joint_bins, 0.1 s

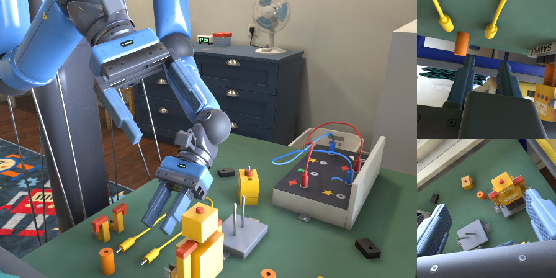R joints 4 -15 141 0 -80 -161, 458 -240 287, 71 -5 -71, -29 -93 -23, 94. L joints -37 7 70 56 -50 102, 392 -199 64, 3 -83 -56, 100 4 0, 30. Torso joints 728. Base. Camera 768 -595 444, -52 77 -38, 83 56 0

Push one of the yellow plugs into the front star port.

128 128 128 128 128 128 255 127 130 121 131 131 124 82 128 128 128 128
